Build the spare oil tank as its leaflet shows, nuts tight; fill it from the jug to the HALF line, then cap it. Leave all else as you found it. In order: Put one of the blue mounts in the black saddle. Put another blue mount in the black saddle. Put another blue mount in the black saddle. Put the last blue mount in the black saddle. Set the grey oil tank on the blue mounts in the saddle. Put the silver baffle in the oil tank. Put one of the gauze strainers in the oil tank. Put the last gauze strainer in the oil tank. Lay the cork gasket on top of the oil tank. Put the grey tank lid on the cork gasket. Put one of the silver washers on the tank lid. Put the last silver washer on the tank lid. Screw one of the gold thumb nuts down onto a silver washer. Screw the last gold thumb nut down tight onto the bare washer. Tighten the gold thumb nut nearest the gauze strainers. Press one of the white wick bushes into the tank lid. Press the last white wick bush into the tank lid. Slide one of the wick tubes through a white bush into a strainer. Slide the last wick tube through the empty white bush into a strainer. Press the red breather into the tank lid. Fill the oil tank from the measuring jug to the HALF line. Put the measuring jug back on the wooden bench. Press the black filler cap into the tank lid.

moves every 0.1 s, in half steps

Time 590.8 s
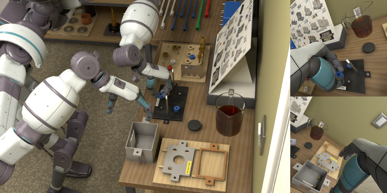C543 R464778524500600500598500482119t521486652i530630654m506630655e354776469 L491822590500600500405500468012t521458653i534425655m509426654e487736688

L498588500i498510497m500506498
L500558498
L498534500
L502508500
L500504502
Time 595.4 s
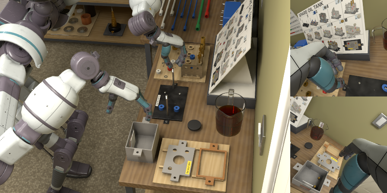C543 R464778524500600501598500482119t521486652i530630654m506630655e354776469 L507804619504600491409500459019t522461653i534421654m509422654e481731725

L553512599493492495500t500499500i500501500e469522606
L553512599491492496500t501493498i499504499m500503499e464524603
L553512599491492496500t500501500i500501500m500500501e461528597
L553510599491492496500m500499501e456524594
L550510593493492495500e456524586
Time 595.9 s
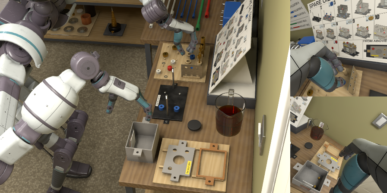C543 R464778524500600501598500482119t521486652i530630654m506630655e354776469 L522807646508598483412500453017t522460653i533423654m509423655e471737751

L535506562495494497500
L514504527
hold
hold
hold
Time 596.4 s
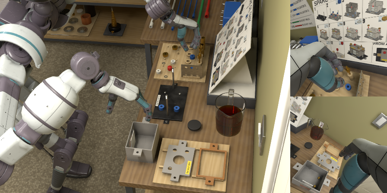C543 R464778524500600500598500482119t521486652i530630654m506630655e354776469 L525807652510598482413500451018t521461653i534423654m509423655e468740758

hold
hold
Lt500506501i500492502m499504497
Lt500521503i498476504m498517482
Lt500536502i493460501m499522461
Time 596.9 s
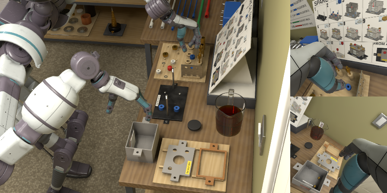C543 R464778524500600500598500482119t521486652i530630654m506630655e354776469 L525807652510598482413500451027t521469655i533413657m508430648e468740758

Lt501540499i490460497m500514452
Lt501528497i492476496m501504465
Lt500518496i495488496m501501483
Lm501502492
Lm500500494
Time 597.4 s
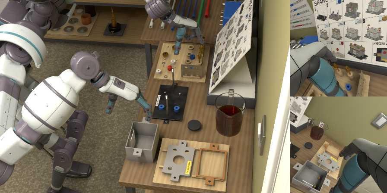C543 R464778524500600500598500482119t521486652i530630654m506630655e354776469 L525807652510598482413500451082t522513652i522375654m509446596e468740758

hold
L500502500t500498500i499502500
L502514502500500498500t500495501i499505500
L502526502t500492501i499507500
L502524502t500491501i500506499
